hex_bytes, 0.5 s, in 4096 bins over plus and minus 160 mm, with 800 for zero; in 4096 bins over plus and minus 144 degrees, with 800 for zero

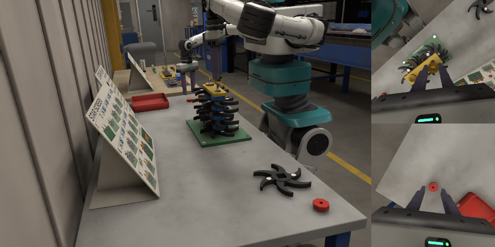R -13 411 1630, 0 100 0, -75 0 -66, 52. L 103 222 1103, 0 100 0, -32 0 -95, 34. Base. Camera 1272, -3 35 94, 100 8 0

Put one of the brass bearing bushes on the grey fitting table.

8B385F4158008008009209E6BA3800800800800FFF800800800
